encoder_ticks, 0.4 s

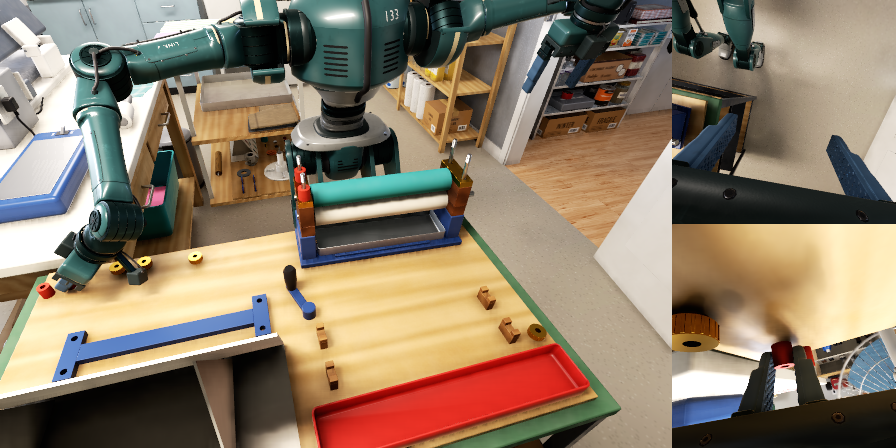R joints 91 72 -122 81 -127 84 -53, 386 -647 32, -19 -71 -68, 97 -26 1, 20. L joints 133 72 -111 113 120 -114 44, 317 345 277, -25 0 -97, -1 100 0, 94. Torso joints 406. Base. Camera 934 -265 548, -73 18 -66, 25 97 -1
3087,2863,661,2975,604,3009,1451,20,3561,2870,781,3331,3411,747,2551,94,406,0,0,2048

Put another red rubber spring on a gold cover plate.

3162,2914,690,3093,571,3101,1408,11,3561,2871,781,3330,3411,747,2551,94,406,0,0,2048
